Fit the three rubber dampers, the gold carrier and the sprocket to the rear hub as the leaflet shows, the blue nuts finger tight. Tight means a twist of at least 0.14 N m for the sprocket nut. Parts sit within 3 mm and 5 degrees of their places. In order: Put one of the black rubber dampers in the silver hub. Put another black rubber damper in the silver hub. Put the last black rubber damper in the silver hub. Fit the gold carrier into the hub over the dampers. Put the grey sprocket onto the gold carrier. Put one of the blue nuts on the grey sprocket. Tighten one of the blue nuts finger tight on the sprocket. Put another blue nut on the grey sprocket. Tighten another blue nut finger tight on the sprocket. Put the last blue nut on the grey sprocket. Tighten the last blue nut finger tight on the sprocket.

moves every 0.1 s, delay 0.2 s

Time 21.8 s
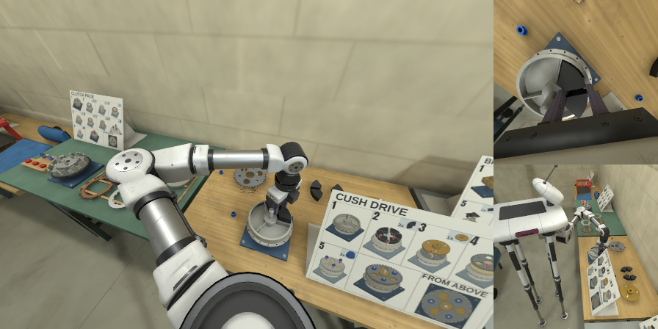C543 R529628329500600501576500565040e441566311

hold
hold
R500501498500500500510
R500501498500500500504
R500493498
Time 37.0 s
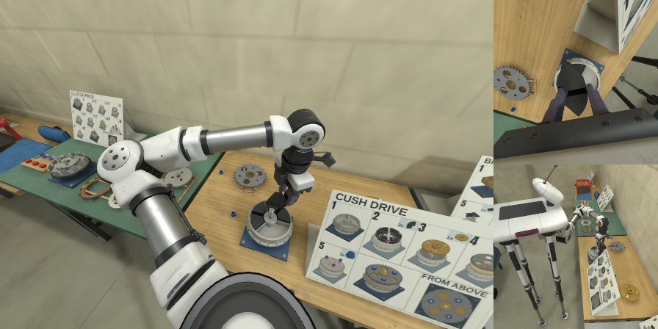C543 R528603321500600502530502404040e441560310

R492514484499504501500e489495487
R497519493499502500500e495506496
R500522498
R501523500
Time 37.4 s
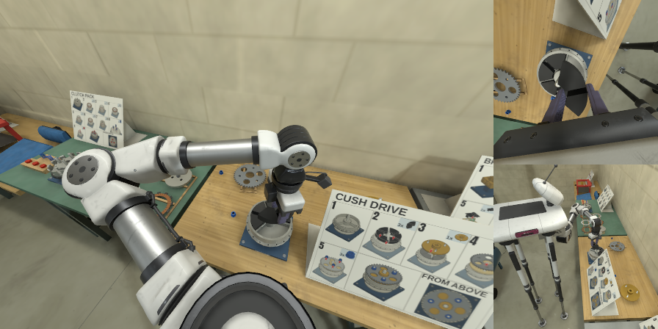C543 R522607310499600501520501402040e433559302

R500522500
R500519500
R500517500
R500516500
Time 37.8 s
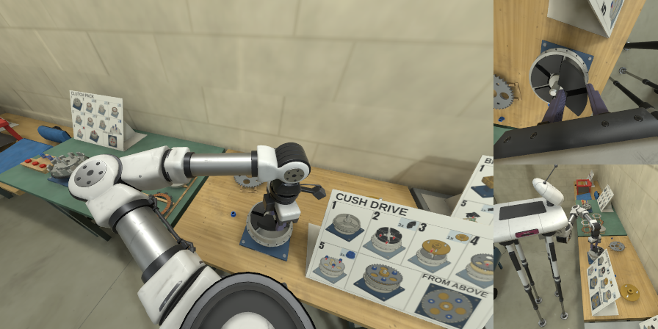C543 R522617310500600501519501402040e433563302

R500514500
R500508500
hold
hold
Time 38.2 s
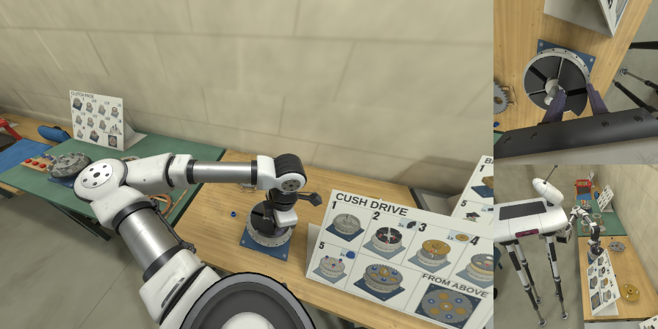C543 R522623310500600501519501402040e432566303

R500500500
R500502500
R501504500500499500500
R501505500
R501505500
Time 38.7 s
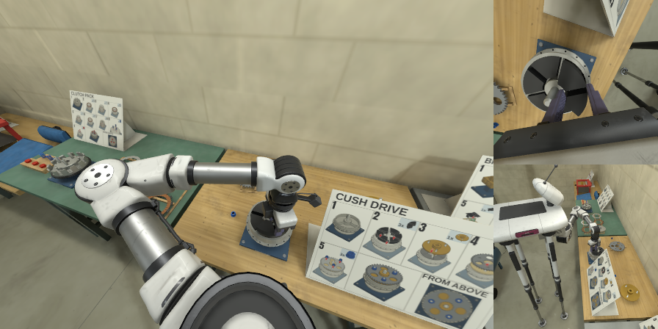C543 R522624310500600501520501402040e432567303

R500505500
R500505500
R500505500
R500505500
